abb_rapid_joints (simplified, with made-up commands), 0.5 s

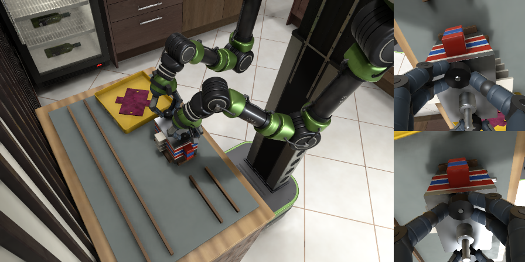R joints -9 -3 131 1 -86 -166, 463 -138 990, 1 17 -98, -100 3 0, 22, tips 0 -20 145, 12 19 146, -12 20 146. L joints -29 5 121 1 -85 -166, 463 -17 989, -6 -16 -98, 95 -32 0, 21, tips 0 19 144, 12 -20 146, -12 -18 146. Torso joints 667. Base. Camera 784 467 1783, -37 -48 -80, -84 54 6
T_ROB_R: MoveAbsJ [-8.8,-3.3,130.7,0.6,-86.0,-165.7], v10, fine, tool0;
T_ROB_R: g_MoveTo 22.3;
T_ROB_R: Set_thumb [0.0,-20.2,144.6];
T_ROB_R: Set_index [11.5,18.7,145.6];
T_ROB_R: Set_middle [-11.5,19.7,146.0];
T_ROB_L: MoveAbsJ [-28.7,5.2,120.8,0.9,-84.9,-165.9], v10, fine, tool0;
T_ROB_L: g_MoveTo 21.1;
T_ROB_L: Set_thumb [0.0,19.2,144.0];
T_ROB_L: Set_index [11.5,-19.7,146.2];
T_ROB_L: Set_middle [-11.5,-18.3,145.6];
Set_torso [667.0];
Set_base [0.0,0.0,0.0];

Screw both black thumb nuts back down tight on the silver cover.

T_ROB_R: MoveAbsJ [-12.5,-3.8,131.4,-10.7,-87.5,-151.9], v100, fine, tool0;
T_ROB_R: g_MoveTo 7.3;
T_ROB_R: Set_thumb [0.0,8.8,130.6];
T_ROB_R: Set_index [11.5,-2.6,137.1];
T_ROB_R: Set_middle [-11.5,-3.3,137.0];
T_ROB_L: MoveAbsJ [-28.6,5.1,121.1,1.1,-84.9,-166.2], v10, fine, tool0;
T_ROB_L: g_MoveTo 6.3;
T_ROB_L: Set_thumb [0.0,-6.3,131.2];
T_ROB_L: Set_index [11.5,3.3,136.2];
T_ROB_L: Set_middle [-11.5,1.0,137.5];
Set_base [-0.1,0.0,0.0];
